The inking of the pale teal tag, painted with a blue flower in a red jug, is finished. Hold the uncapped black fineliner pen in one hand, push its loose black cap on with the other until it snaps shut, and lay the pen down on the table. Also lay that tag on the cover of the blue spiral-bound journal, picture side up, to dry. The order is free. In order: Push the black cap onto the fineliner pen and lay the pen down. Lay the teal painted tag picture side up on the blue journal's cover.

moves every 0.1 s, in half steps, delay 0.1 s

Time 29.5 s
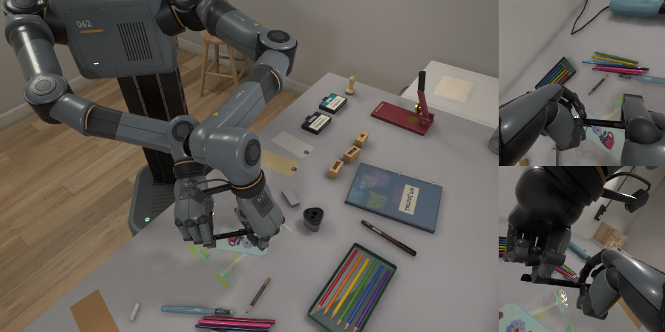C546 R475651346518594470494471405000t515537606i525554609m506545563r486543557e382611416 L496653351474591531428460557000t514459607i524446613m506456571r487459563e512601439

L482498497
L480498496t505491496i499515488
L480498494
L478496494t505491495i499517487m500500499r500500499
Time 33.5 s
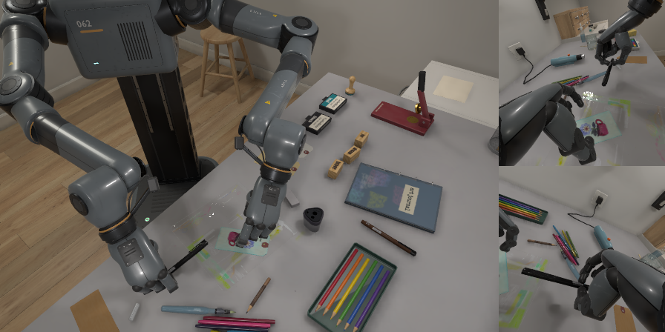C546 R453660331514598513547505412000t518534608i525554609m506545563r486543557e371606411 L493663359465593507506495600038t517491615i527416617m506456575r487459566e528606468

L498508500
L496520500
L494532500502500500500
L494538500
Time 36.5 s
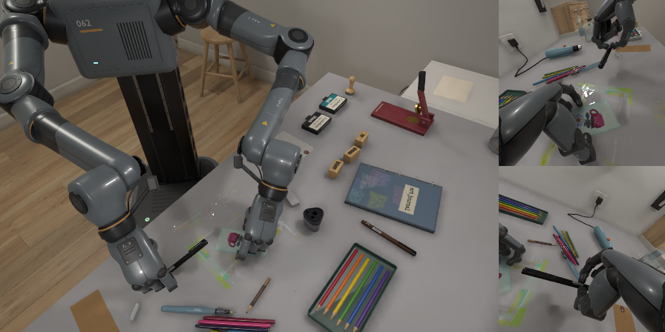C546 R453660331514598513547505412000t518534608i525554609m506545563r486543557e371606411 L492676359465593507506495600033t518487610i527419611m506456571r487459563e526613466

hold
Lm500500497r500500497
L500520504
L500516504
L500510504m500500497r500499498
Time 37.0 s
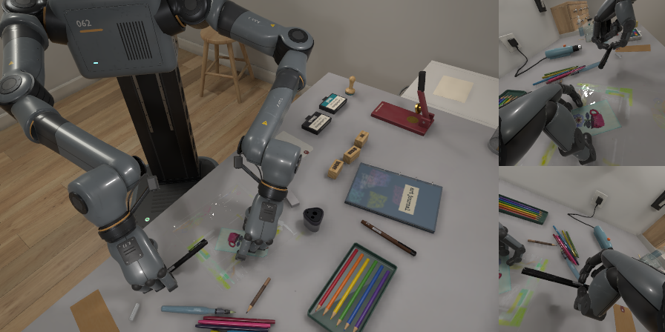C546 R453660331514598513547505412000t518534608i525554609m506545563r486543557e371606411 L492676359465593507506495600033t518487610i527419611m506456567r487459559e526613466

L500498504
L502488504
L502476502m500499498r500499499
L504464502t501495499r500499499
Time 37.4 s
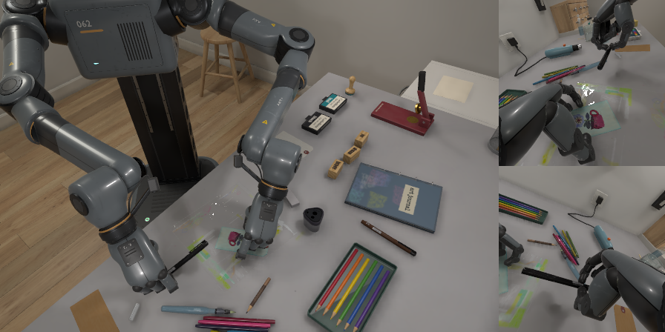C546 R454660331514598513547505412000t518534608i525554609m506545563r486543557e371606411 L492674359465593508506494600033t516487611i527420611m506456565r487458557e526611467

L506454502
L512448505t502495499
L520440506e511462509
L525436508500498500500
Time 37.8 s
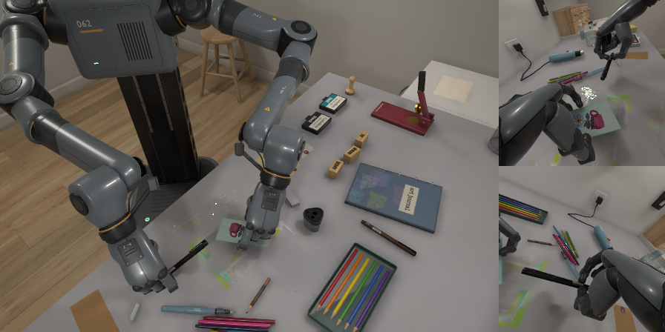C546 R453660331514598513547505412000t518534608i525554609m506545563r486543557e371606411 L494664360465593508506494600033t517487611i527420611m506455564r486457557e528605468

R504508504 L535442513500492500500
R507516507500498500500 L547454518500486500500
R511526511500496500500 L560472523500478500500
R513532513500494500500 L572486526502472502500
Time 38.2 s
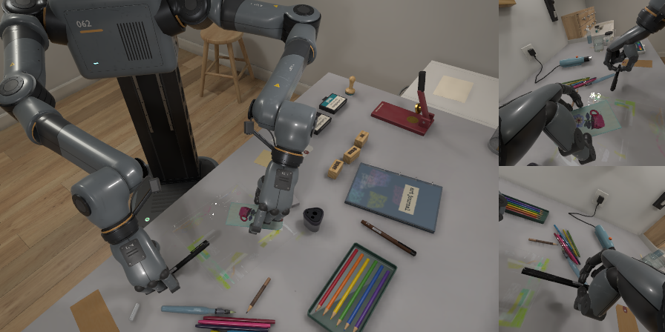C546 R454663332513598513547505412000t518534608i525554609m506545563r486543557e372608411 L503653363465594505498494600033t518487611i527420611m506455563r486457557e531597475

R517536515500494500500 L580496531502466502500
R515534513500496500500 L584498531500464500500
R511528511 L586500531500464500500
R505522506500498500500 L584500531500464500500
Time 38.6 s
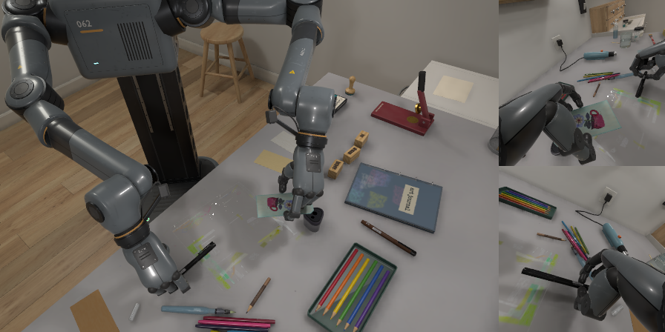C546 R458671335513598514551505414000t518534608i525554609m506545563r486543557e376611413 L523651370464593495470494595033t518487611i527420611m506455563r486457557e533589484

R502516502 L584502531500462500500
R500514500 L584502533502462500500
R498512500 L586502533502464498500
R500512500 L586502531500464498500
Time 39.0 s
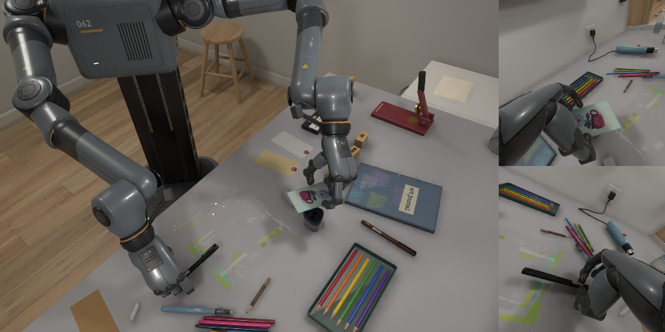C546 R458674335513598514551505414000t518534608i525554609m506545563r486543557e378612414 L539651375466593486447493585033t518487611i527420611m506455563r486457557e532581490

R500510500 L584502531500464500500
R500506502 L584502531500464500500
R498502500 L584500531500462500500
L582504531502464500500
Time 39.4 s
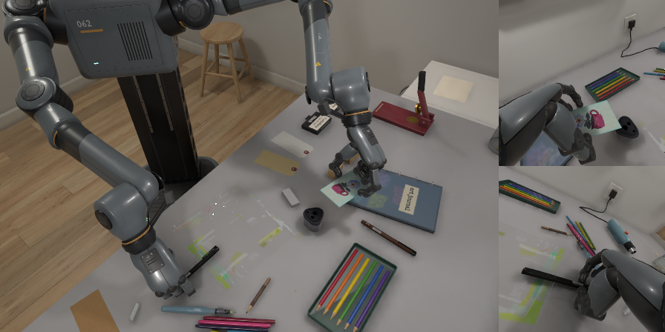C546 R458675336513598514551505414000t518534608i525554609m506545563r486543557e378612415 L558652382472593478427494568033t518487611i527420611m506455563r486457557e531576493

L582516529502468498500
L578532528500474498500
L570550526500482500500
R500500500 L561562521500488500500
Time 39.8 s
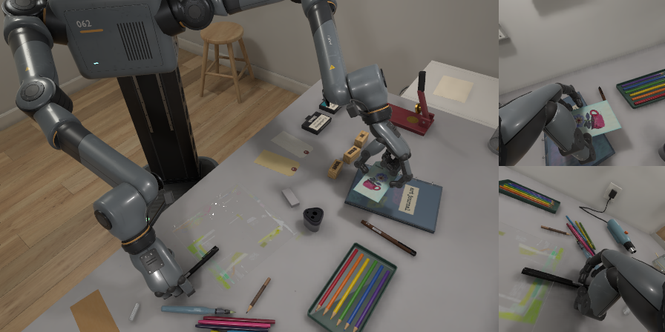C546 R458675335513598514551505414000t518534608i525554609m506545563r486543557e378612415 L575656388477593473414494550033t518487611i527420611m506455563r486457557e532581492

L541560513500492500500e505540488
L523548508e503528488
L510530503e500520496
Re496496496 L502520502e500518500
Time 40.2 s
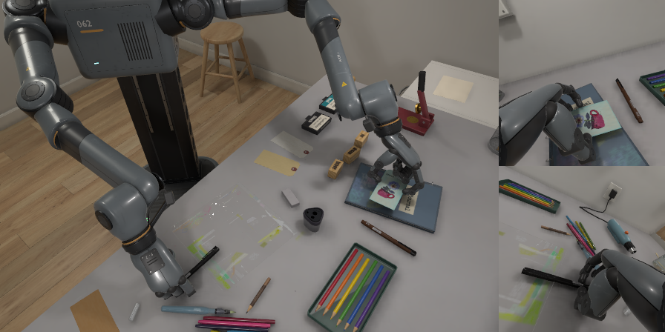C546 R458676335513598514551505414000t518534608i525554609m506545563r486543557e378612415 L584668391478593472411493546033t518487611i527420611m506455563r486457557e533588490

hold
L500502500
hold
hold
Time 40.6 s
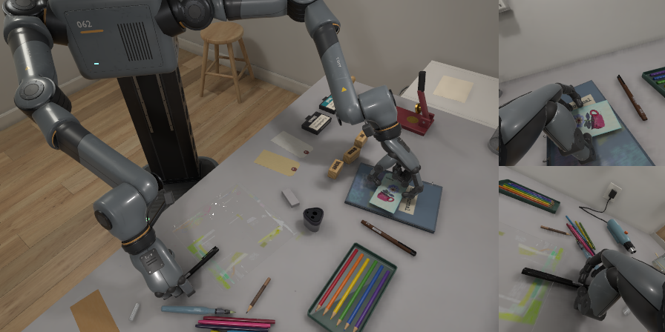C546 R458675335513598514551505414000t518534608i525554609m506545563r486543557e378612415 L584670391478593472411493546033t518487611i527420611m506455563r486457557e533589490

Rt500503499i500496497
Rt500501500i500499499 L504500500
Rt500499500i500501500 L508500503498498498500
Ri500501500 L510502503
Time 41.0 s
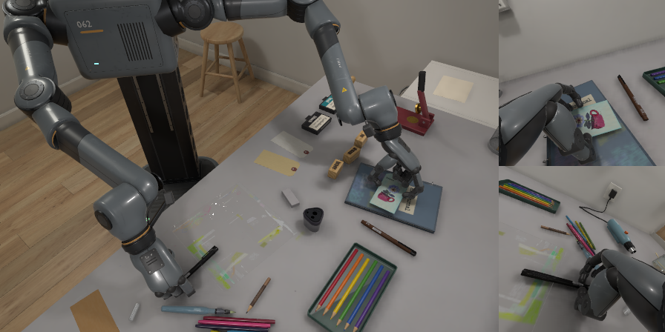C546 R458676335513598514551505414000t517533608i525555609m506545563r486543557e378612415 L585670391479593471411494545033t518487611i527420611m506455563r486457557e533590490

Rt500498500i500502500 L510502503
R500500500t500497500i500503500 L510502501
Rt501494500i501507500m500500502r500499502 L510504501
Rt500491500i501511500m500499506r500499505 L506506502
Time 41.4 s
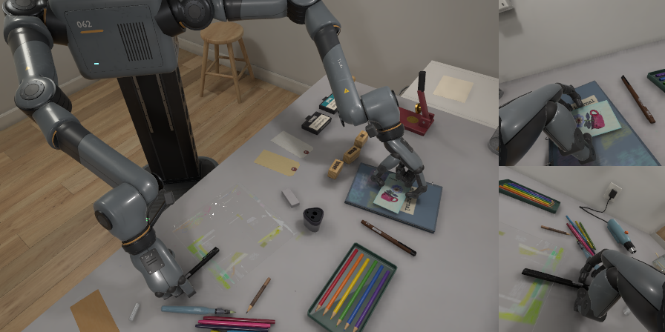C546 R458676335513598514551505414007t518529608i525560609m506545564r486543558e378612415 L587671391480593471411495545033t518487611i527420611m506455563r486457557e533591490

Rt500494500m500500507r500499505 L502506502
Rm500500506r500499505 L500508500
Ri500502500m500500506r500499505 L500510500
Ri500501500m500499505r500499504 L500510500
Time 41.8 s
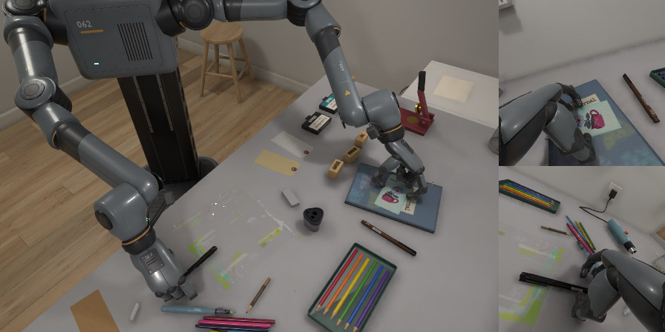C546 R458676335513598514551505414015t517524608i526568609m506544571r487541563e378612415 L587672391480593471411495545034t518488611i527420611m506455563r486457557e533592489

Rr500499503 L500500500
hold
hold
hold
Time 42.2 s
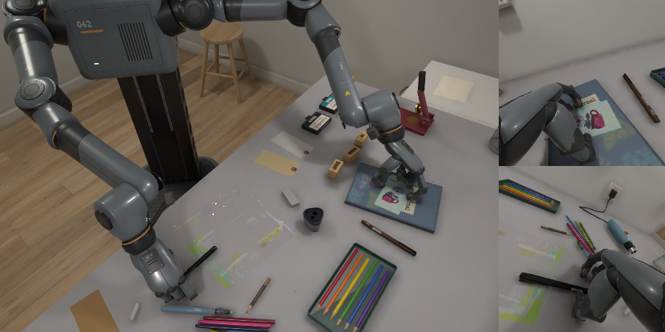C546 R458676335513598514551505414015t517524608i526568609m506543575r487540566e378612415 L587672391480593471411495545034t518488611i527420611m506455563r486457557e533592489

hold
hold
R500488500t500496500i500504500 L500496500t501496500i499504500
R500476500t500490501i501510500 L500494500t500499500i500501500
R498462502t500486507i501514508 L500492500t500501501i500499501
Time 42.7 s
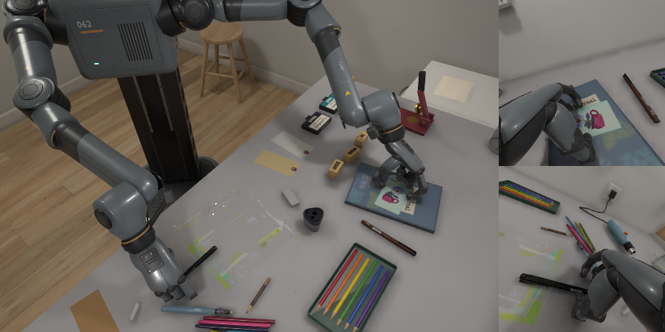C546 R458673335513598514551505414021t517520608i526572609m506543575r487540566e377611414 L587672391480593471411495545034t518488611i527420612m506455563r486457557e533592489

R496450506t500487509i501513510 L500488500t500502502i500498502
R489440517 L500482502t500503504i500497504
R480434528t500496504i500503503 L498476502t500506508i501493510m500501505r500502504
R469428538 L496466502t499512511i500491511m500500506r500502506
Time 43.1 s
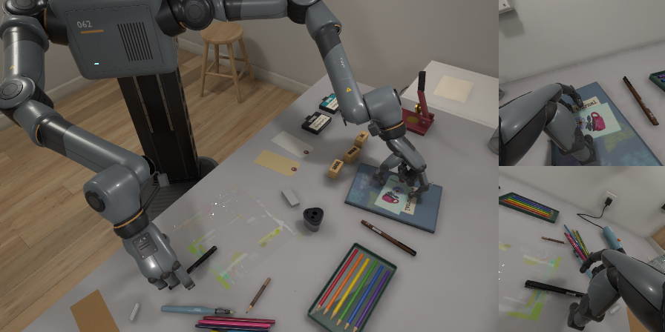C546 R456661339513598513551505414040t517507617i527585619m506543575r487540566e365608410 L587668391480593471411495545039t518491615i527416617m506455564r487458557e533589490

R464426543e421478484 L494456505i501489508m500500506r500502508
R471438540 L485448515t500507504m500500506
R479456530 L472444526m500501505r500500504
R489478517 L459440537t500502500i500499500m500501504
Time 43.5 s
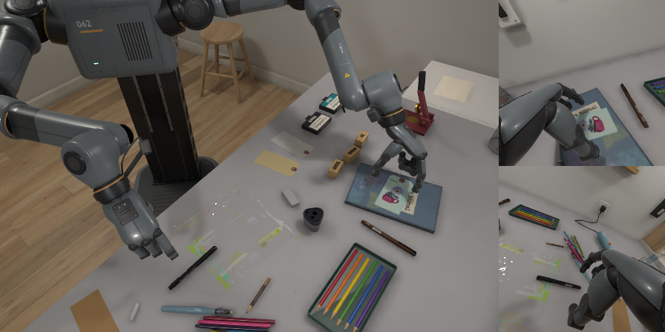C546 R449647347513598513551505414041t517507618i527585619m506543575r487540566e352605407 L583656395480593470411495545055t517502624i528405625m506456573r487460566e532577493

L448440542
L453450538m500500501
L464464529
L481484516
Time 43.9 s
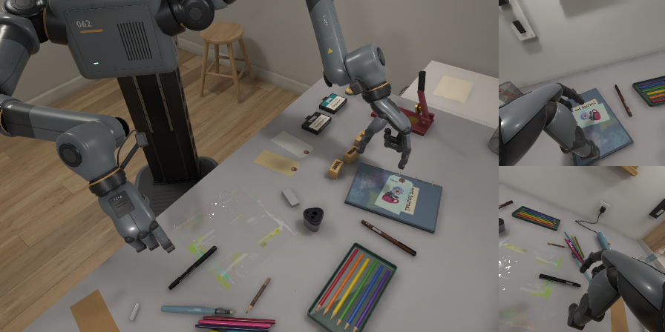C546 R449647348513598514551505414041t517507618i527585619m506543575r487540566e351605407 L574646402480593470411495545056t517503624i528404625m506456575r487460566e524557496

hold
hold
L500500500
hold
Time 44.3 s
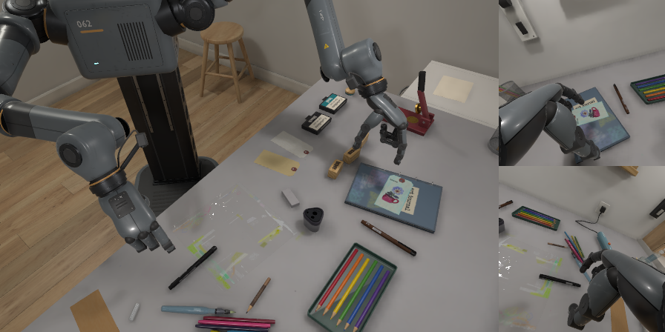C546 R449647347513598514551505414041t517507618i527585619m506543575r487540566e351605407 L574646402480593471411495545056t517503624i528404625m506456575r487460566e523556496

hold
hold
hold
hold
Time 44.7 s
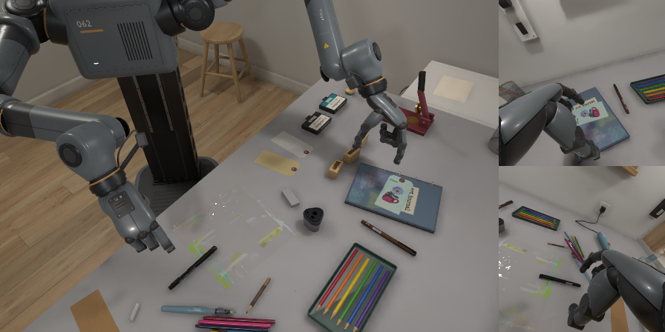C546 R449647347513598514551505414041t517507618i527585619m506543575r487540566e351605407 L574646402480593471411495545056t517503624i528404625m506456575r487460566e523556496

hold
hold
hold
hold
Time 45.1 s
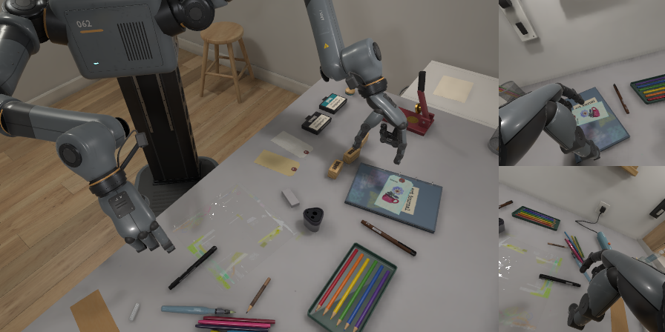C546 R449647347513598514551505414041t517507618i527585619m506543575r487540566e351605407 L574646402480593471411495545056t517503624i528404625m506456575r487460566e523556496

done
